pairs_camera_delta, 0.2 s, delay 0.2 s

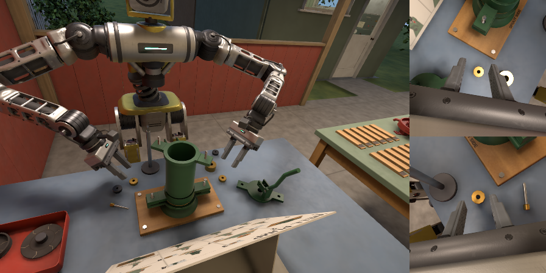R -263 112 663, 47 71 52, 1 59 -81, 40. L 85 79 682, -49 85 19, -63 -49 60, 40. Base. Camera 570, 11 -80 -58

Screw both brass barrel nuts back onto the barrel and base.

R: position x=+0 y=+17 z=+14 rotation rx=-0.1 ry=-0.3 rz=-1.0 | L: position x=+0 y=+30 z=+61 rotation rx=+0.6 ry=-15.1 rz=-7.6 | base forward=+0 left=+0 turn_left=+0.0
